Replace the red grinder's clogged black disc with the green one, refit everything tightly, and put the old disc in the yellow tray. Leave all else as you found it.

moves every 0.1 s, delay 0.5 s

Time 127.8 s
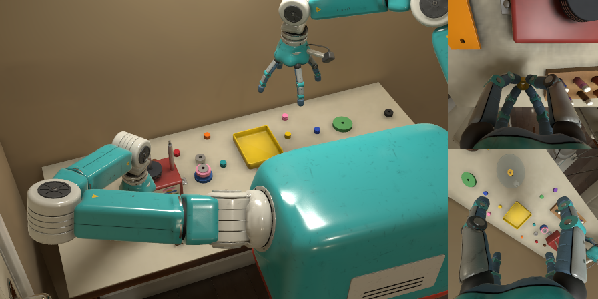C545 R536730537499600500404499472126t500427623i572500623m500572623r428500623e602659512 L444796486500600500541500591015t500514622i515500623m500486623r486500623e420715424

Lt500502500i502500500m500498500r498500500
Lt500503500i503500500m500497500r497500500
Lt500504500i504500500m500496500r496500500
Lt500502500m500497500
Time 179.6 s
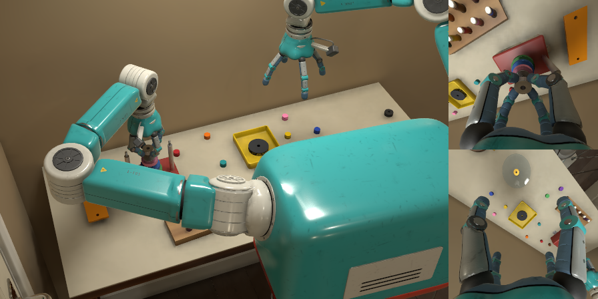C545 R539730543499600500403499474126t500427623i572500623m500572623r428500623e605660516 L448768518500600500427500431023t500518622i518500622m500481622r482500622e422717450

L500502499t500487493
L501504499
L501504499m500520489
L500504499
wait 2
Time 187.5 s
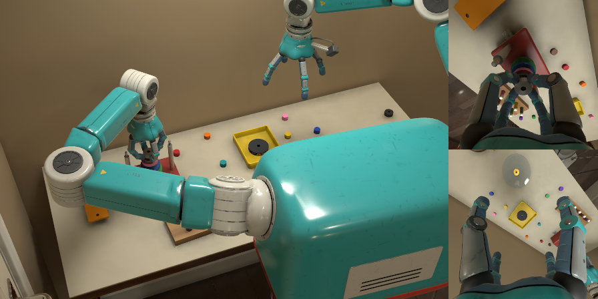C545 R539730543499600500403499474126t500427623i572500623m500572623r428500623e605660516 L448771518500600500464500593022t500518622i517500622m500482622r482500622e422720450

L500498499501559501500
L500498499500558501500
L500497499500558500500
L500497499500558500500
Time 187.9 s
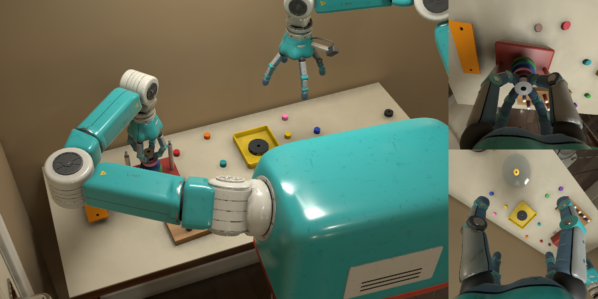C545 R539730543499600500403499474126t500427623i572500623m500572623r428500623e605659516 L448771518500600500548500588022t500518622i517500622m500483622r482500622e422719450

L500498499501558500500
L500498499501559500500i482500490r519500490
L500497499500559500500t500487493i481500490m500520489
L500497499500559500500e500497501
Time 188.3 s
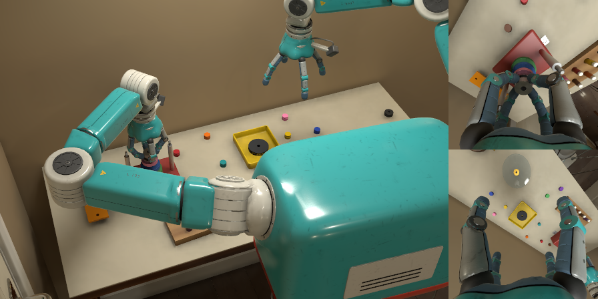C545 R539730543499600500403499474126t500427623i572500623m500572623r428500623e605659517 L448771518500600500600500509022t500518622i517500622m500483622r482500622e422720450

L500498499500558500500t500490495i485500493m500515492r515500493
L500497499501558500500t500497499i495500498m500505498r505500498
L500498499501551500500t500501500i501500500m500499500r499500500
L500498499500510500500t500502500i502500500m500498500r498500500
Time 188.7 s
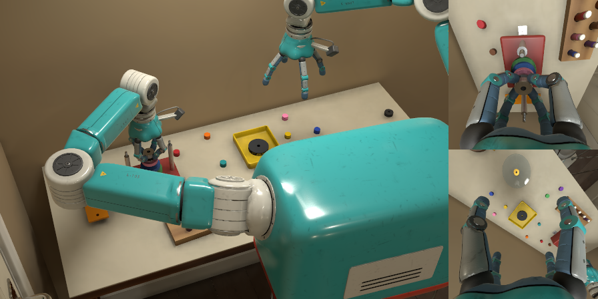C545 R539730543499600500403499474126t500427623i572500623m500572623r428500623e605659516 L448771518500600500578500438022t500518622i517500622m500483622r482500622e422721450

L500498499500467500500t500503500i503500500m500497500r497500500
L500498499500446500500
L500499499499442500500t500502500
L501499499499441500500i502500500m500497500r498500500
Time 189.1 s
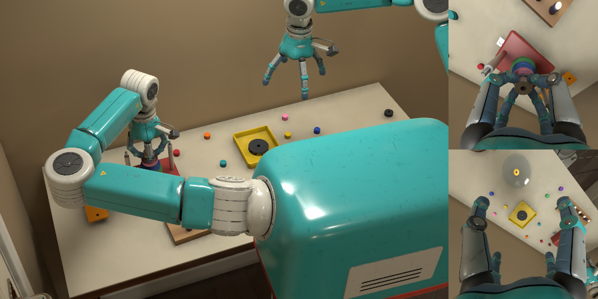C545 R539730543499600500403499474126t500427623i572500623m500572623r428500623e605659516 L448771518500600500504500400023t500518622i518500622m500482623r482500622e422720450

L501499500500441500500t500501500
L500499499500441500500t500502500i502500500r498500500
L500499499500442500500t500502501r498500501
L500498499500442500500e500497500
